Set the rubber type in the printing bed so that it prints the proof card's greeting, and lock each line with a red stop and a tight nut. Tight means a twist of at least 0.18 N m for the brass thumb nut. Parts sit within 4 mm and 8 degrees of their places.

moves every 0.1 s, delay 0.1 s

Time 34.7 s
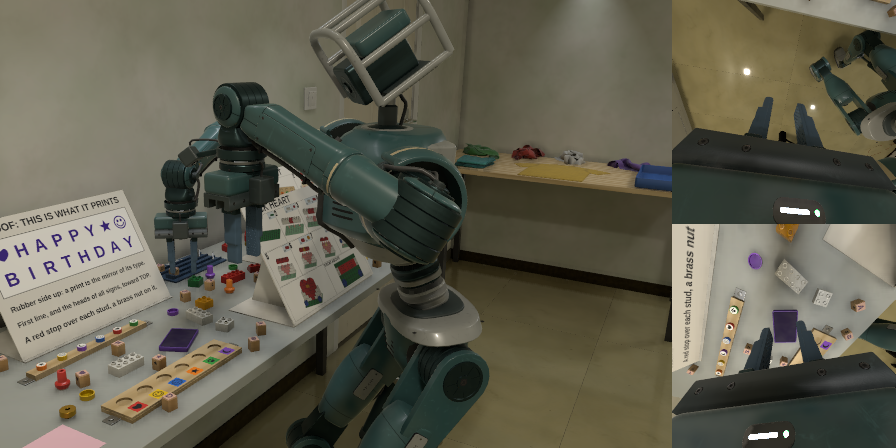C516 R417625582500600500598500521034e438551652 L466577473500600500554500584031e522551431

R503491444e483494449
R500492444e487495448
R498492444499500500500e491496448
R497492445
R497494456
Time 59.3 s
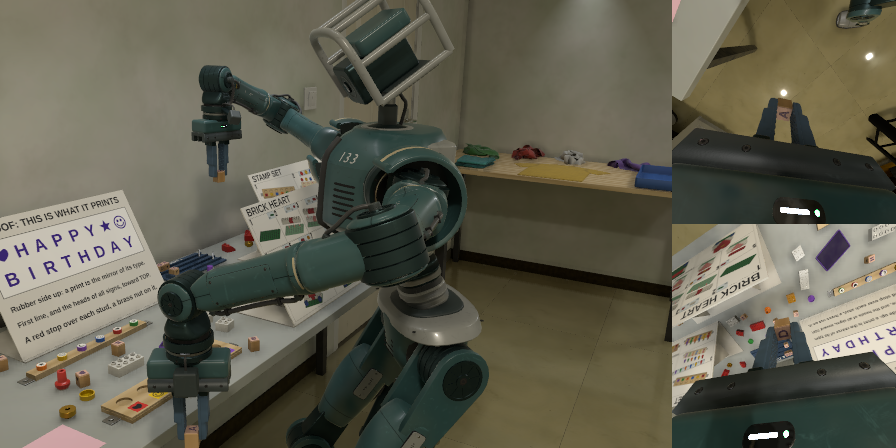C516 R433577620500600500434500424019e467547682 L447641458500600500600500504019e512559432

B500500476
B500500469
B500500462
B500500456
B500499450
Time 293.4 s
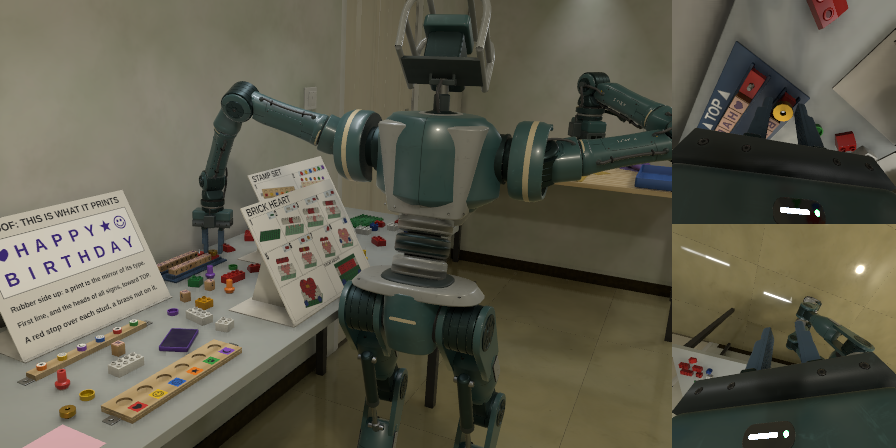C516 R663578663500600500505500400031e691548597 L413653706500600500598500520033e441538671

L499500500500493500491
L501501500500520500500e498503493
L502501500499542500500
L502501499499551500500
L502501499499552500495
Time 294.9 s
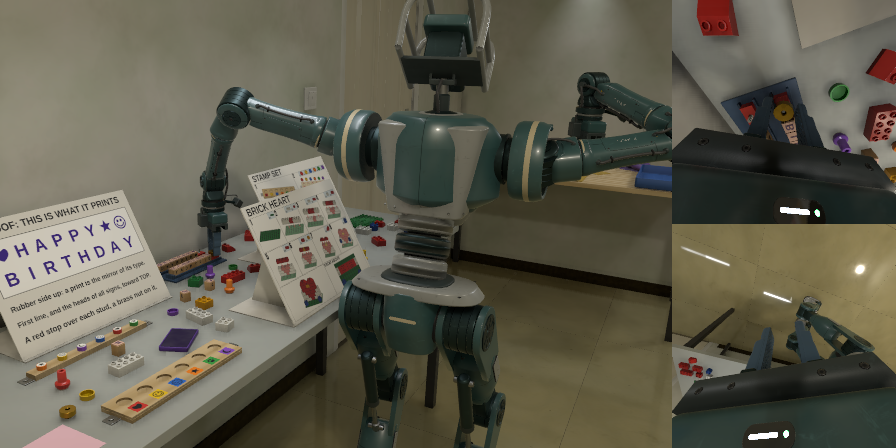C516 R663578663500600500505500400031e691548597 L414654706500600500565500424033e439541664

L498499502501448501500e503495510
L498500501501448500500
L498500500501448500500
L497500500500452500500
L498500501500469500500
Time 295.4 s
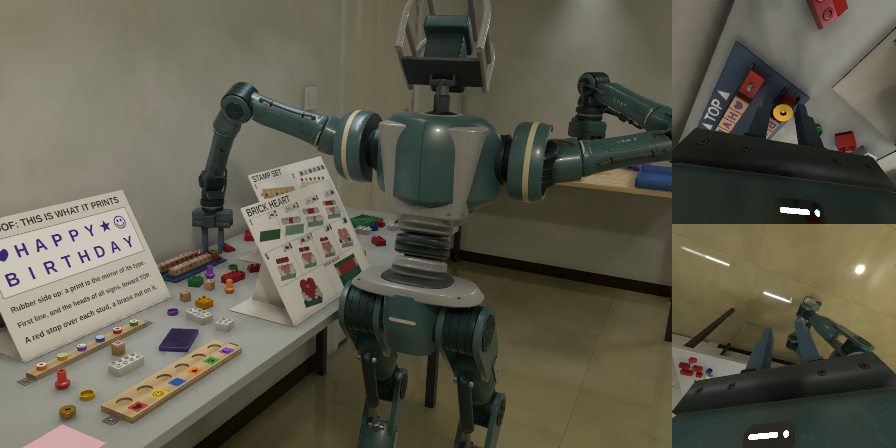C516 R663578663500600500505500400031e691548597 L413654706500600500599500511033e440538670

hold
hold
hold
L501500500500522500491
L502500499500544500500
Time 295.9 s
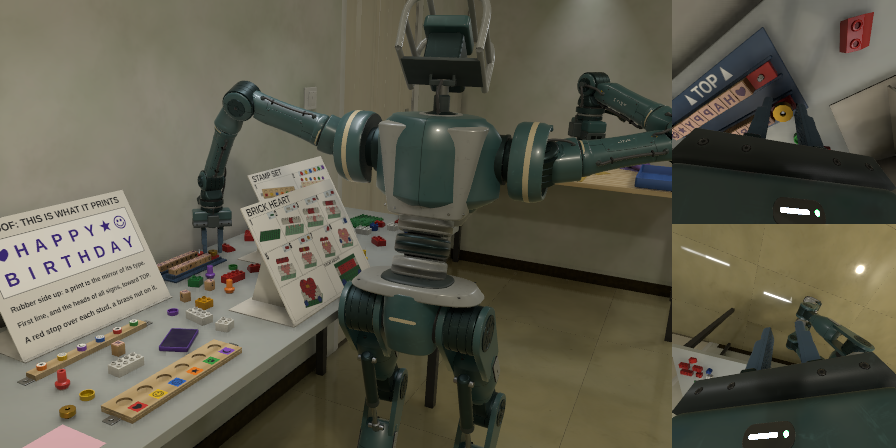C516 R663578663500600500505500400031e691548597 L413654707500600500599500517030e440538670

L503500499499552500500
L502500498499552500500
L502500499499552500500e496507485
L501500498499552500497
L501500498500552499500
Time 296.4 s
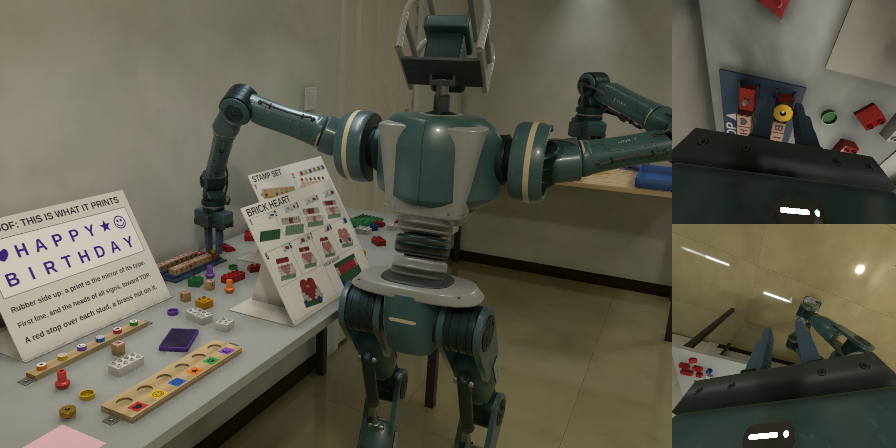C516 R663578663500600500505500400031e691548597 L414654706499600500576501435026e438541663

L501500498500548499500
L500501499499530500500
L499500500499508500506
L499500501500480500500
L499500502501458500500
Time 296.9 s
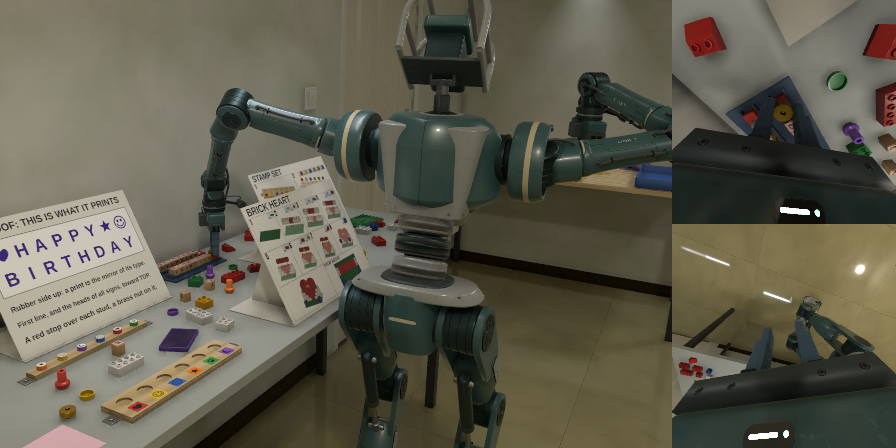C516 R663578663500600500505500400031e691548597 L414653706500600500541500409032e438542661

L499500502501449500500
L498500502501448501500e502495510
L498500501500448501500
L498500501501448500500
L498500501501448500500
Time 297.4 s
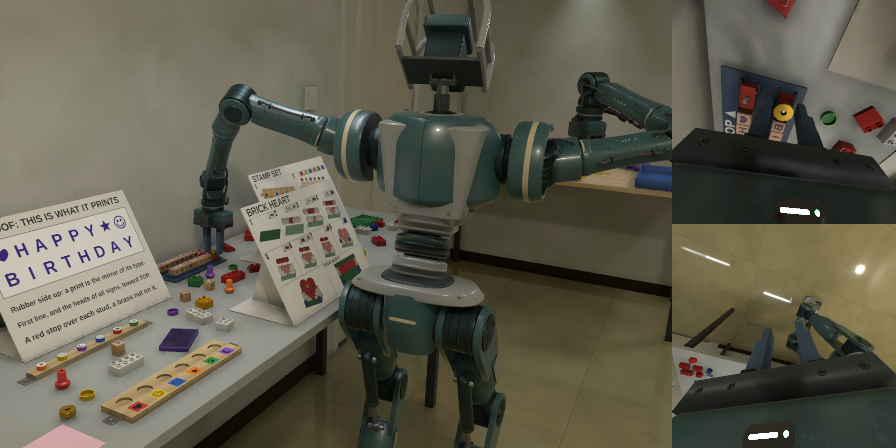C516 R663578663500600500505500400031e691548597 L414654706499600500596501473032e440539667

L498500500501451500500
L498500500500470500500
L499500500500493500491
L501500500500520500500
L502500500499541500500
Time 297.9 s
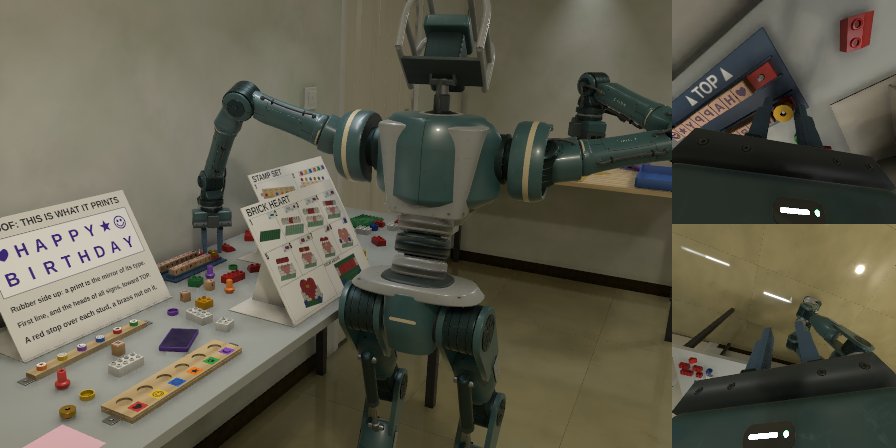C516 R663578663500600500505500400031e691548597 L413654707500600500597500524026e440538670

L502500499499551500500
L502500498499553500500e496506484
L502500498499553500500
L501500498499552499500
L501500497499552499500
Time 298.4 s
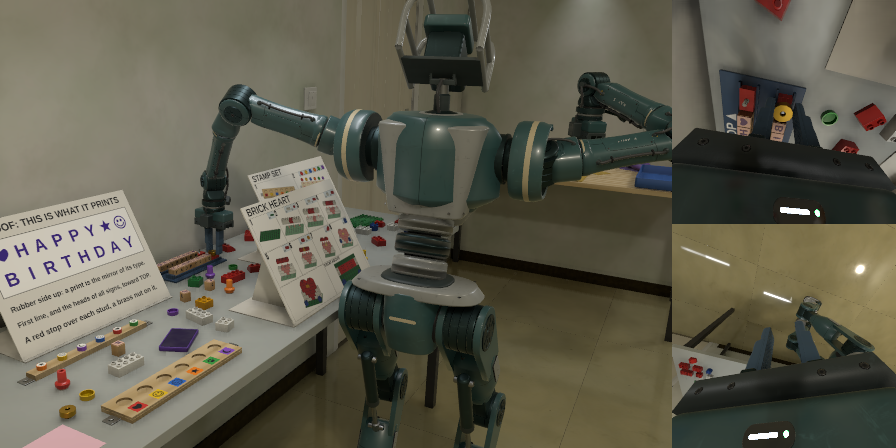C516 R664578663500600500505500400031e691548597 L415654706500600500569500428026e438541663

L500500497500548500500
L499500498500530500500
L499500499500507500506
L497501500500480500500
L497501501500458500500
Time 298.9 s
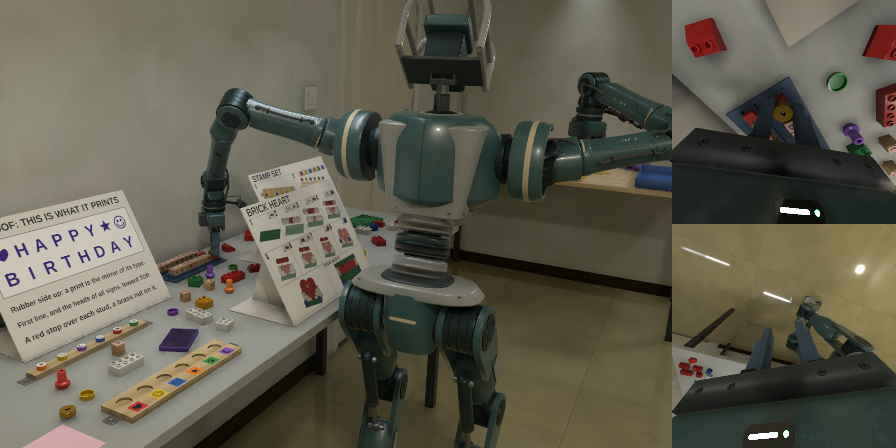C516 R663578663500600500505500400031e691548597 L415654705500600500535500406032e438542661

L498500501500449500500e502496510
L498500500501448501500
L498500499501448501500
L499500498501451500500
L500500499500469500500
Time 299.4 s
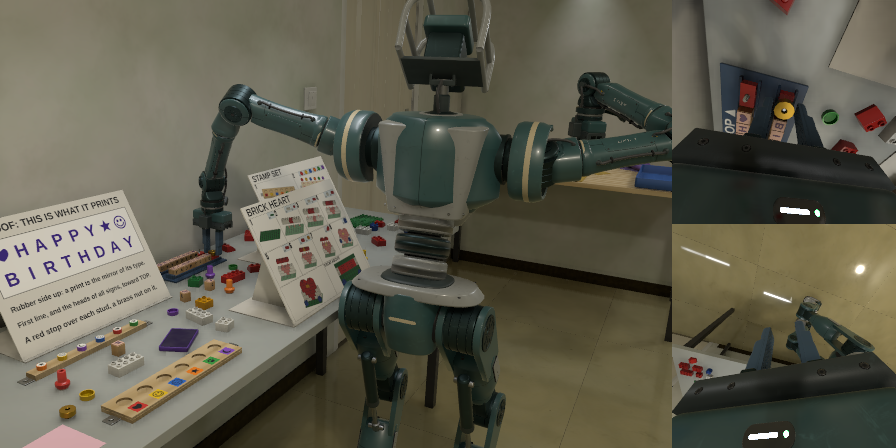C516 R663578663500600500505500400031e691548597 L413654705500600500598500481032e440539667

L500500500500492500488
L500500500500513500500
L500500500500528500500
L500500500500534500500
L500500500499535500500
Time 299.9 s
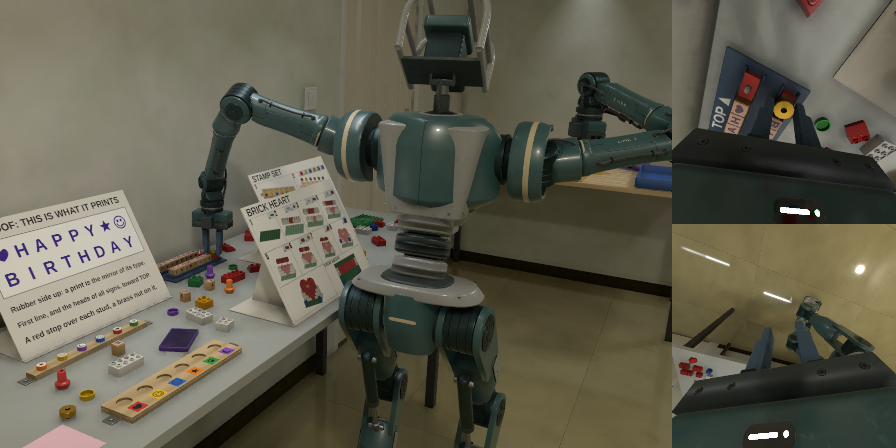C516 R663578663500600500505500400031e691548597 L413654705500600500591501458028e439540665

L499500500499535500492e497507490
L499500500500533500500
L499500500500520500500
hold
L499500500500501500500
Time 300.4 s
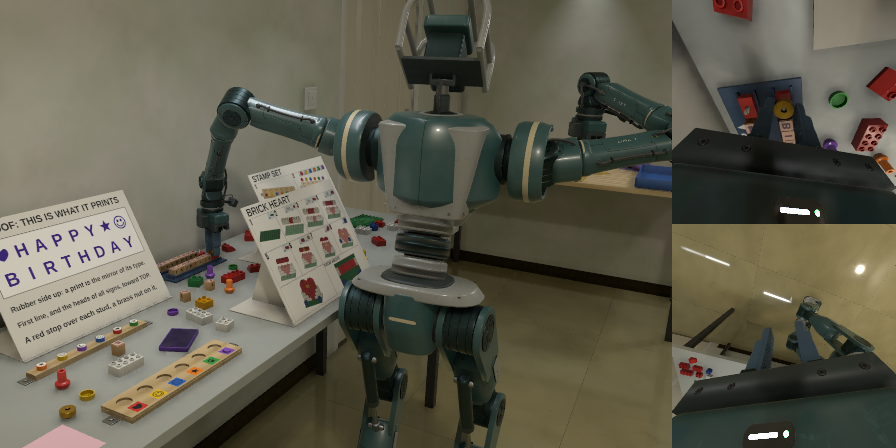C516 R663578663500600500505500400031e691548597 L413654705499600500564500423027e438542662

hold
hold
L499500500500477500510
L499500500501456500505
L499500500501448500500
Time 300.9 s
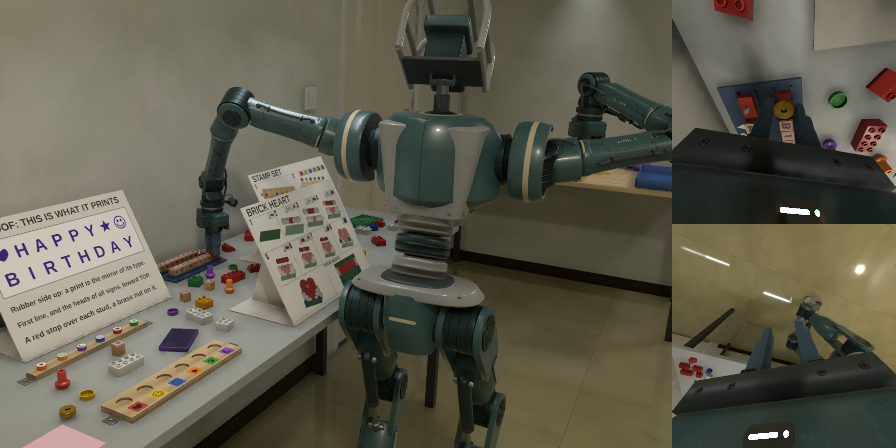C516 R663578663500600500505500400031e691548597 L413654705500600500584501446036e439541664

L501500501500451500500
L501500500500469500500
L500500500
hold
hold
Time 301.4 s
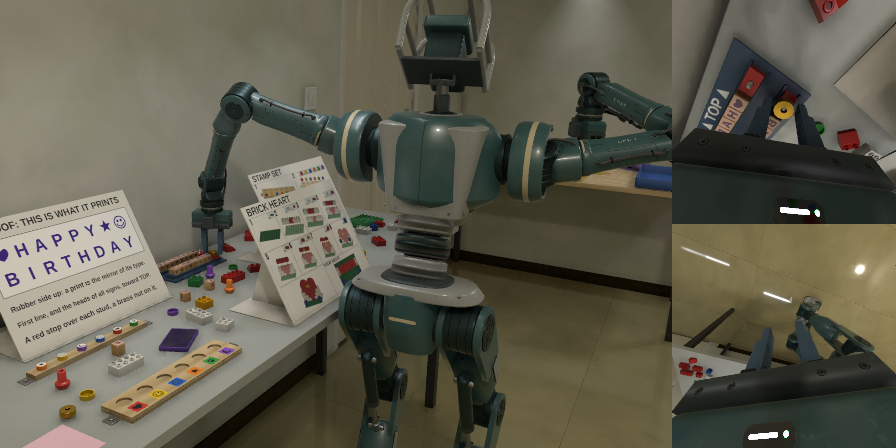C516 R663578663500600500505500400031e691548597 L413654705500600500600500490032e440539667

hold
L500500500500500500485
hold
hold
hold
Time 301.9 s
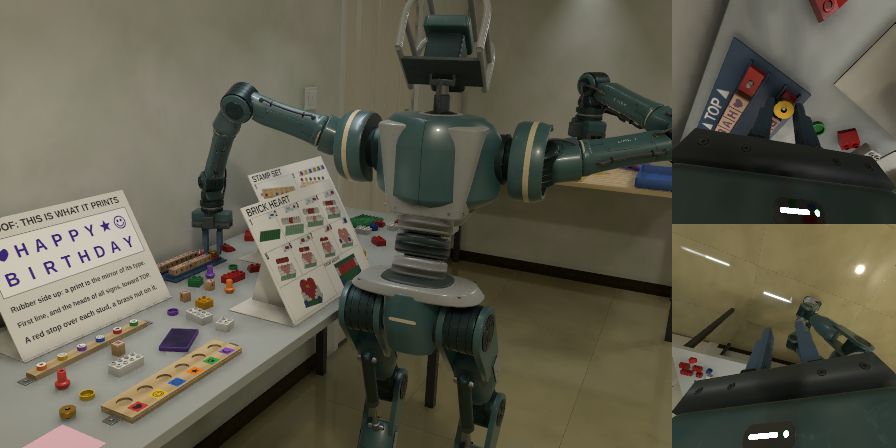C516 R663578663500600500505500400031e691548597 L413654705500600500600500490027e440539667

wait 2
L500500500500514500500
L500500500500527500500
L500500500500520500500
L500500500500507500500
hold
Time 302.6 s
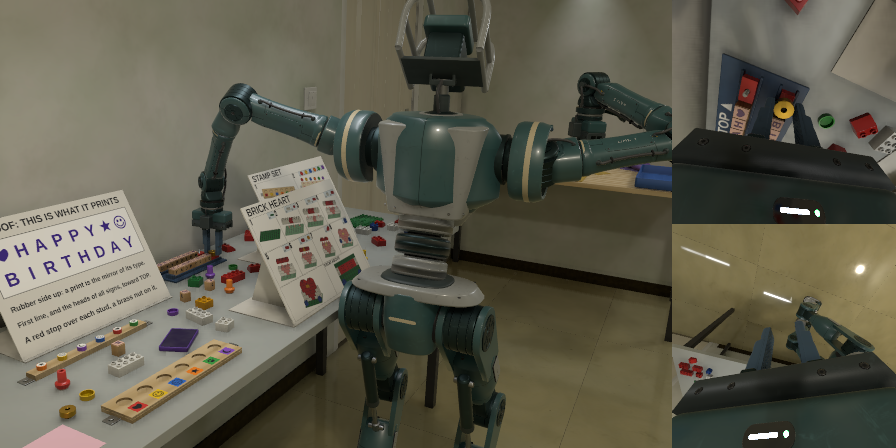C516 R663578663500600500505500400031e691548597 L413654705500600500594500465027e439540666

hold
L500500500499514500500
L500500500499527500500e498504492
L500500500500520500500
hold
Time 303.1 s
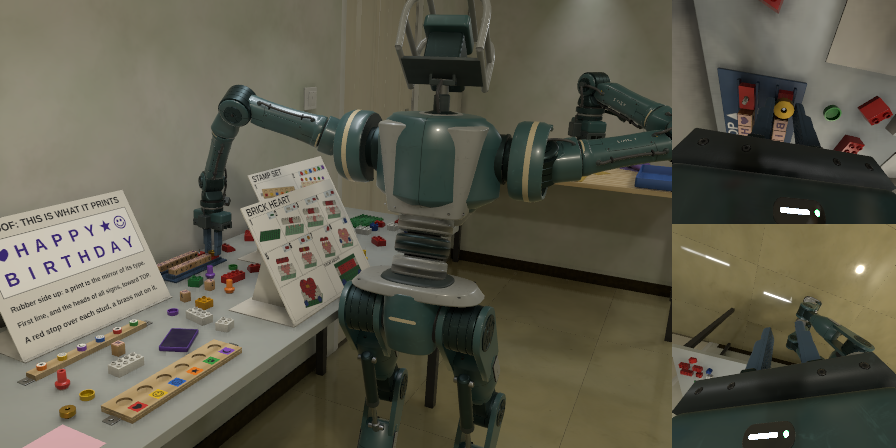C516 R663578663500600500505500400031e691548597 L413654705500600500581500442026e439541664

L499500500500501500500
hold
hold
L500500500500514500500
L500500500500526500500
L500500500500520500500
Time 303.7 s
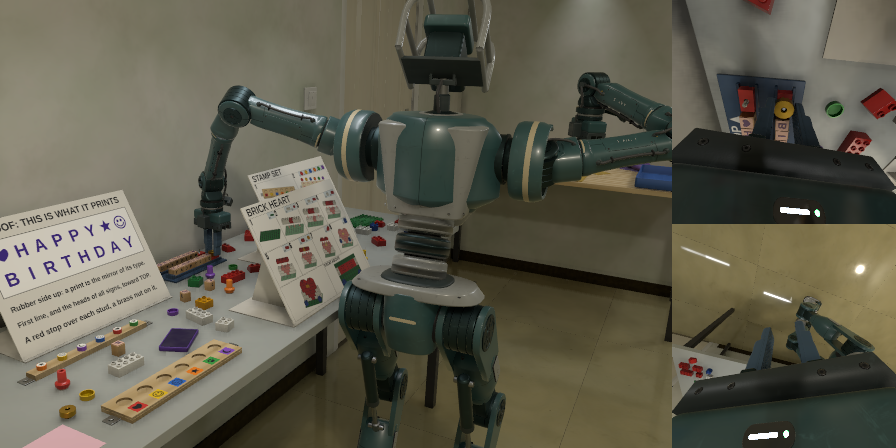C516 R663578663500600500505500400031e691548597 L413654705500600500569501427026e438541662

hold
hold
hold
L499500500500478500510
L499500500500457500507
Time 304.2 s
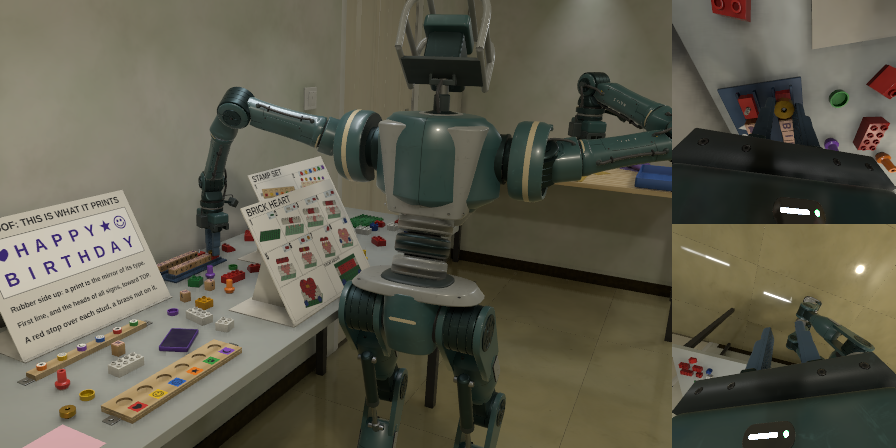C516 R663578663500600500505500400031e691548597 L413654705500600500573501432030e438541663

L500500500500449500500
L501500501501451500500e503494509
L500500500501469501500
hold
L500500501500499500500
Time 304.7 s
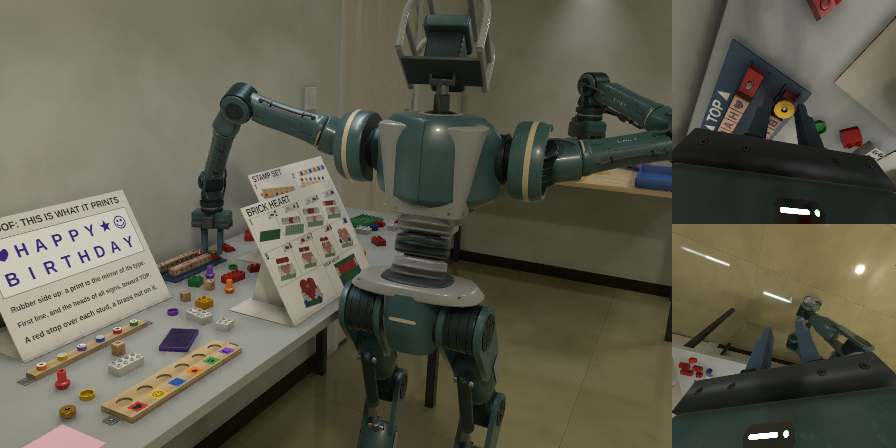C516 R663578663500600500505500400031e691548597 L413654705499600500600501491033e440539667

hold
L501500500500500500485
hold
hold
hold
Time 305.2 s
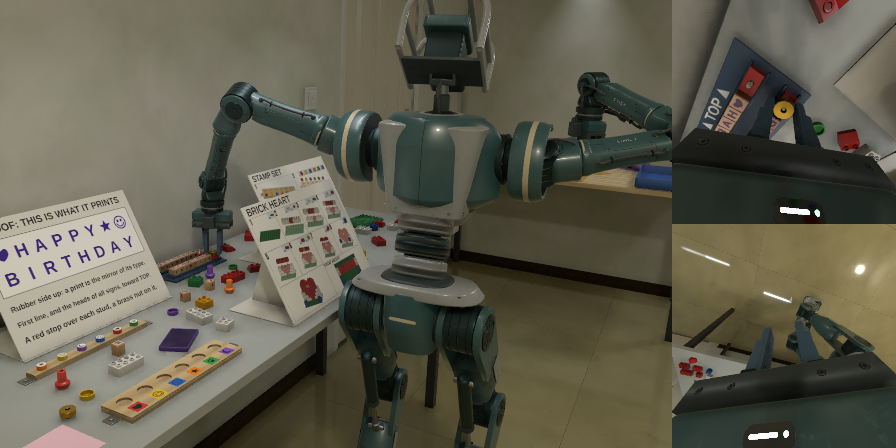C516 R663578663500600500505500400031e691548597 L413654705499600500600501491026e440539667

hold
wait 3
L500500500499515500500
L500500500499527500500
L499500500500520500500
L499500500500508499500
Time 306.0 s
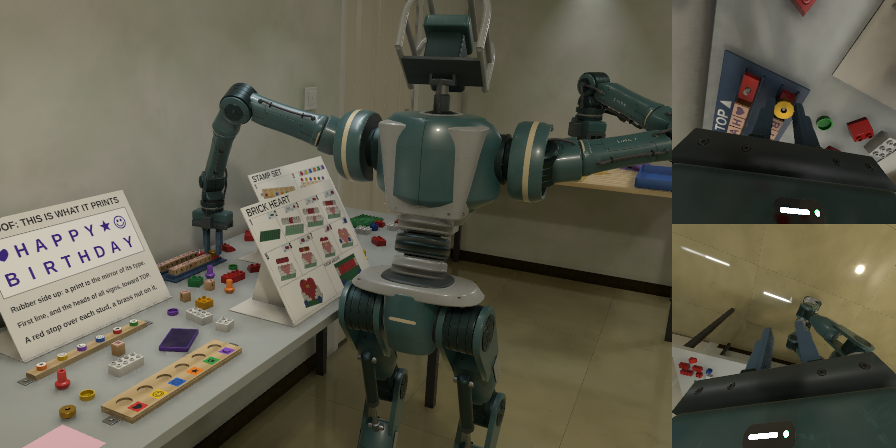C516 R664578663500600500505500400031e691548597 L413654705499600500594501466026e439539666

hold
hold
L499500500500515500500
L499500499499527500500
L499500499499520500500
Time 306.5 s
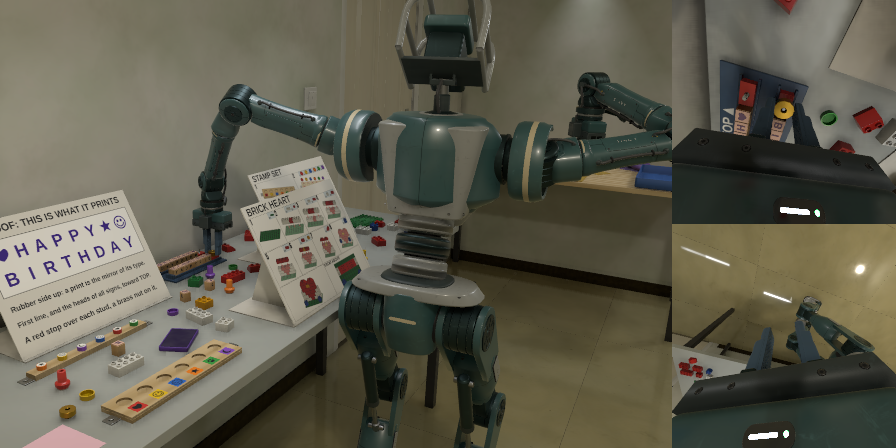C516 R663578663500600500505500400031e691548597 L413654705500600500585500448026e439540664

L499500500500508500500
hold
hold
L500501500500516501500
L500501500500528501500
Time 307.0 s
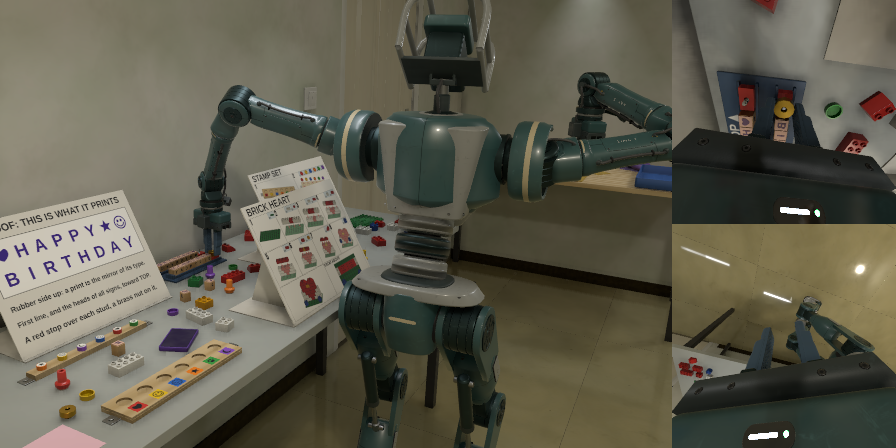C516 R664578663500600500505500400031e691548597 L413654705500600500577500436027e439541663

L500501500500521500500
L500500500
hold
hold
L500500500500500500510
L500500500500500500509
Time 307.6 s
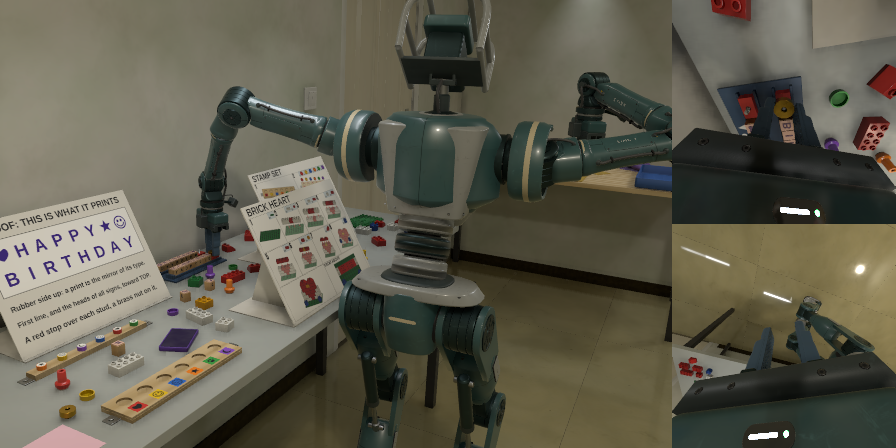C516 R663578663500600500505500400031e691548597 L413654705499600500564501423031e438541662

hold
hold
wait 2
L500489500500499500500e501496492
L500476499499496499504
L502464496500486499500
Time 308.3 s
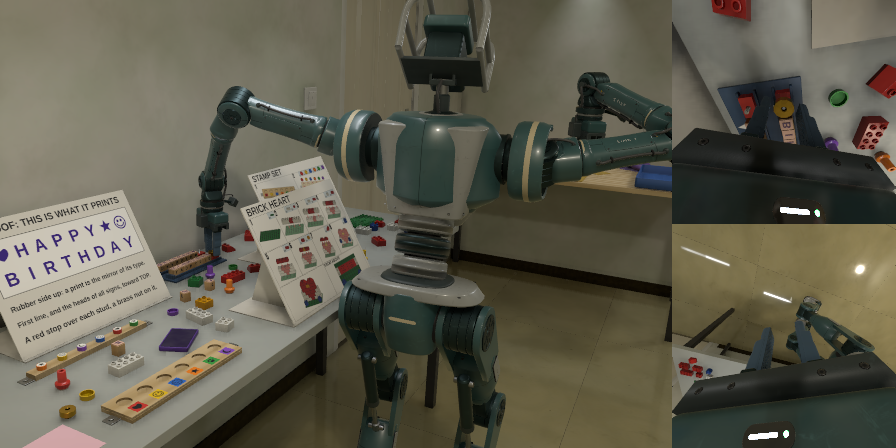C516 R663578663500600500505500400031e691548597 L413649705500600500566500425037e439539659

L503458491500475500500
L504457485500470500500
L505460483500471500500
L505470485500477500500
L503481488500485500500
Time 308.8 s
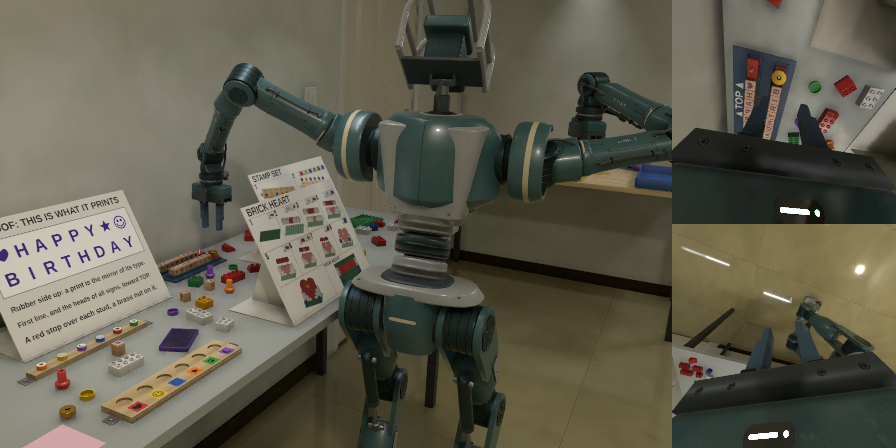C516 R664578663500600500505500400031e691548597 L415628697500600500593500464040e446523651

L501492493500492500500
hold
L500500500
hold
B499500501
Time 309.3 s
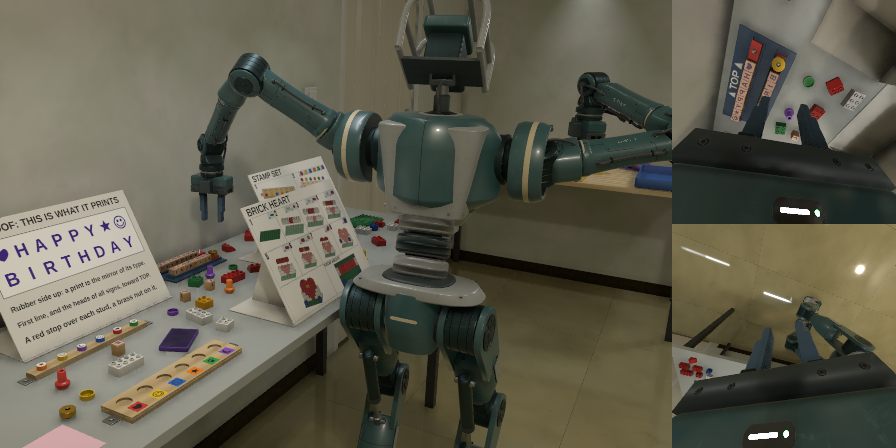C516 R663578663500600500505500400031e691548597 L415626696500600500595500470040e448521650

B498500508
B495500521
B492499536
B489499548
B487499559
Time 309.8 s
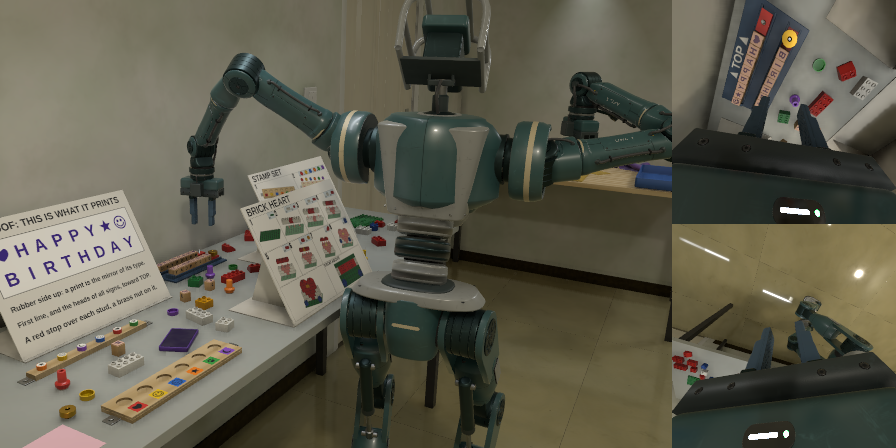C516 R656578671500600500517500401031e691548607 L406626674500600500598500482040e444521636

B485499567
B484499571
B484498572
B484498569
B486499564
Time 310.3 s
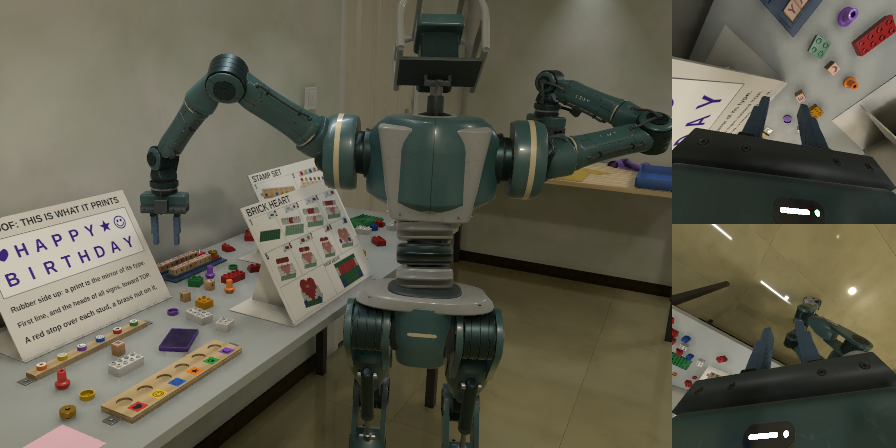C516 R638578686500600500540500408031e688548634 L395626629500600500600500506040e442521597

B488499555
B490499544
B493499530
B497500515
B499501508
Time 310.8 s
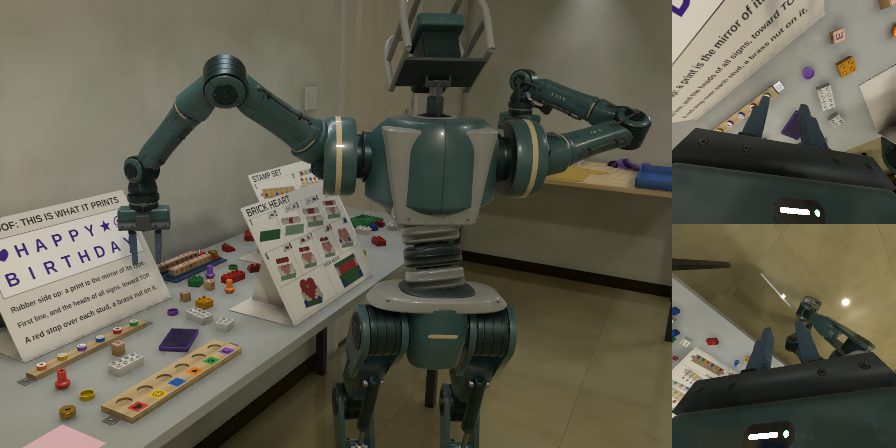C516 R626578692500600500553500415031e682548648 L394626600500600500598500521040e445521576

B499504515
B497507530
B496509545
B494511556
B493513564
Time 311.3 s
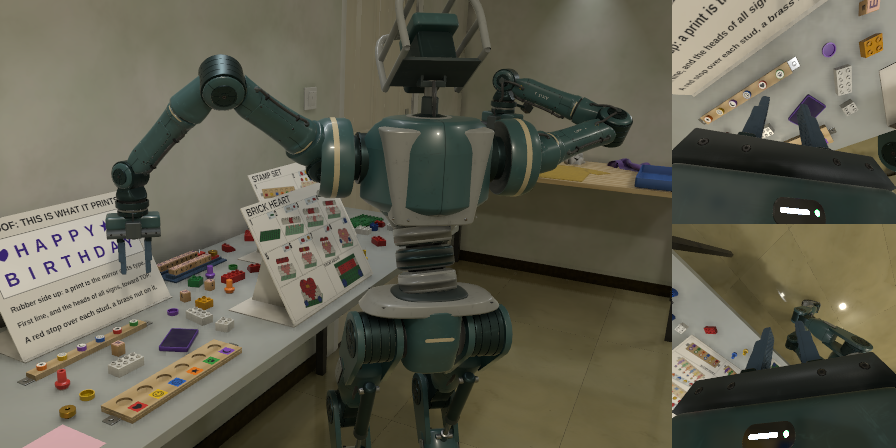C516 R611578699500600500563500422031e672548662 L392626578500600500595500533040e445521560

B493515570
B493515572
B493515571
B493513566
B494512558
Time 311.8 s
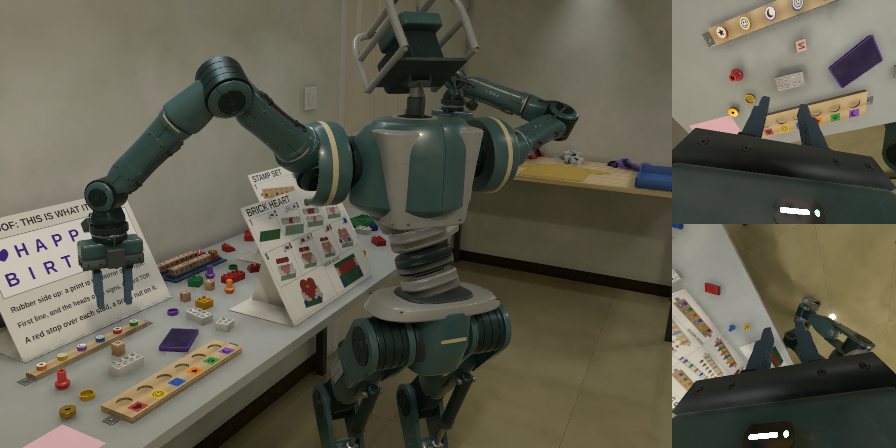C516 R574578705500600500582500443031e645548686 L398626527500600500581500558040e453521528

B496510547
B497507533
B498503519
hold
hold
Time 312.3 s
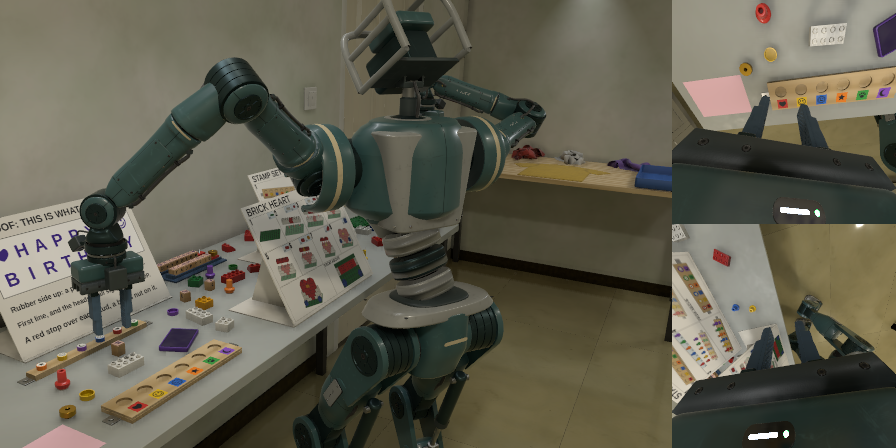C516 R563578705500600500587500451031e633548693 L402626513500600500576500565040e459521515

hold
hold
hold
hold
L498500497500490500500
L495501492500479500500
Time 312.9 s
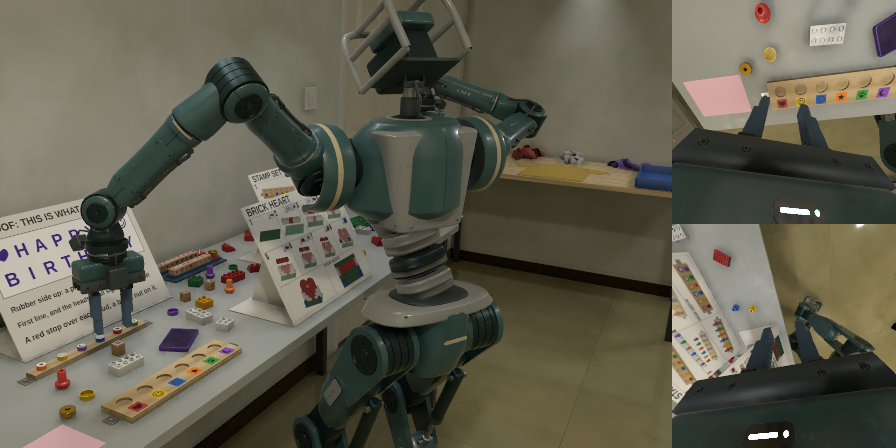C516 R563578705500600500587500451031e633548693 L402626513500600500575500566040e458520516

L485503485500472501500
L475507479500468501500
L472514477500467500500
L475521479500466500500
L480529484500466501500
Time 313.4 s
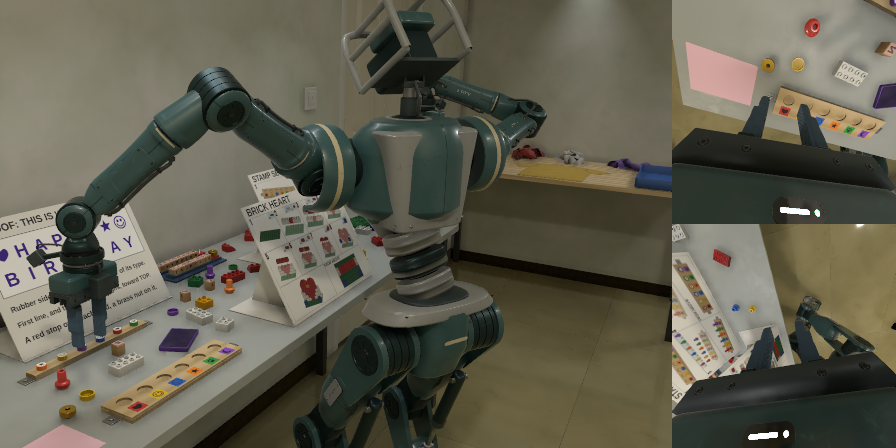C516 R563578705500600500587500451031e633548693 L390632503501600500521499598040e446529518

L486534489499467501500
L492533494499471501500
L497528497500476501500
L499516498500486501500
hold
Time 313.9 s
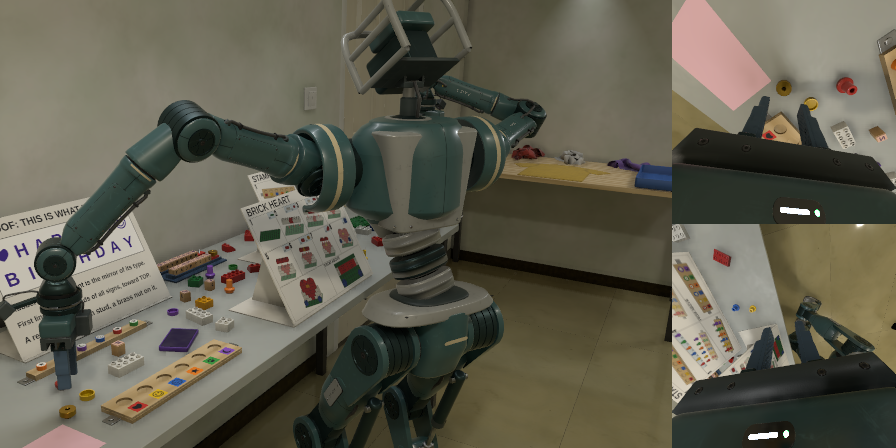C516 R563578705500600500587500451031e633548693 L386647499500600501474499597040e437540520

L500500500
hold
hold
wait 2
L499500501
hold
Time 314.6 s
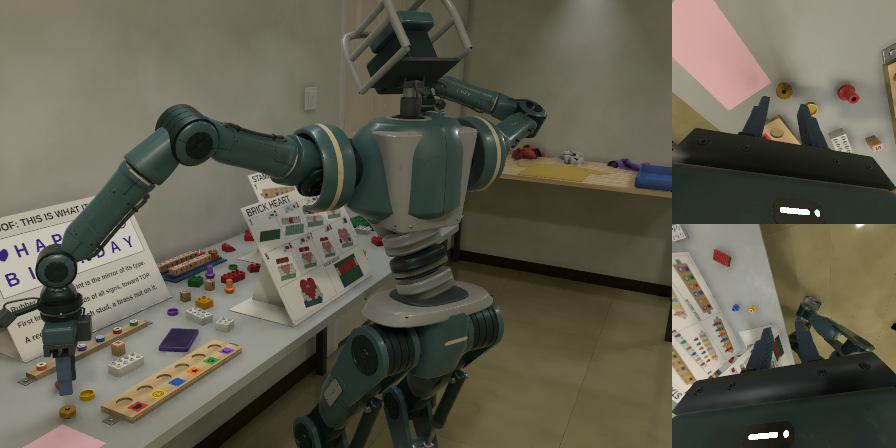C516 R563578705500600500587500451031e633548693 L386647500500600500474500597040e437540520

L500500500
hold
hold
L500514500
L500528499
L499529499
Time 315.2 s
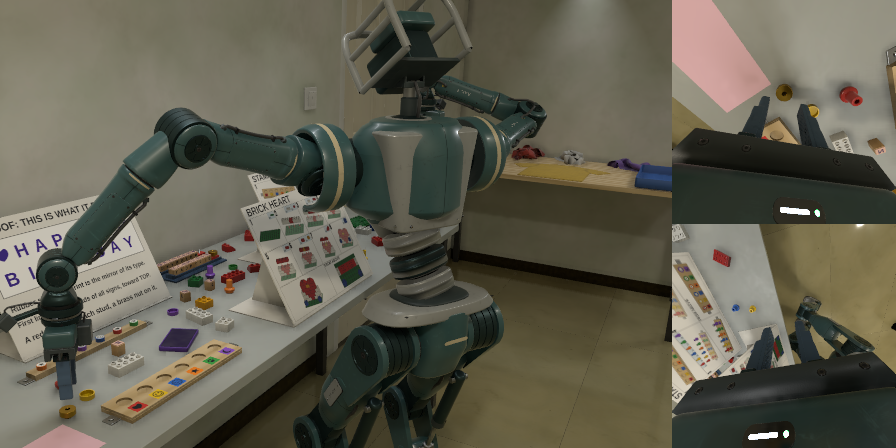C516 R563578705500600500587500451031e633548693 L386653499500600500474500597040e435544520

L499521499
L500511500
hold
hold
L500500500500500499477
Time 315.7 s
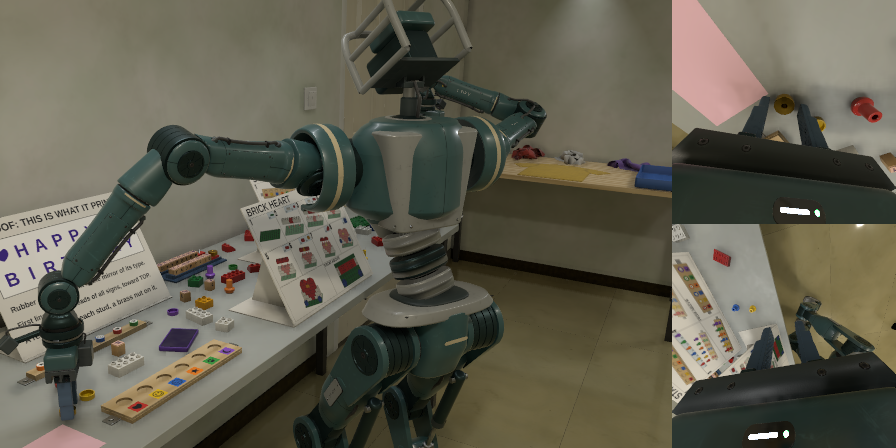C516 R563578705500600500587500451031e633548693 L386658499500600500474500597040e433548521

hold
hold
hold
hold
hold
L500486500499500501500
